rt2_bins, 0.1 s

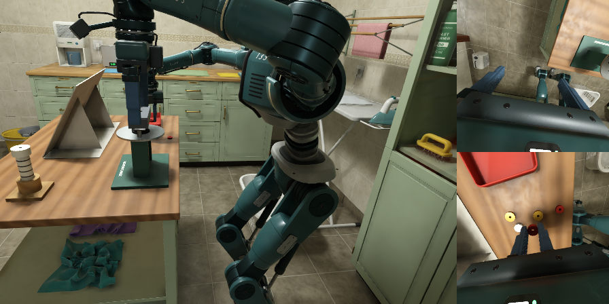R 472 -346 92, -1 0 -100, -100 -3 1, 21. L 422 318 320, 1 0 -100, 0 -100 0, 110. Base. Camera 343 859 469, -16 -90 -40, -99 15 6

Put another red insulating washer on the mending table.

0 127 119 113 128 128 128 255 128 128 128 128 128 128 0 128 128 128
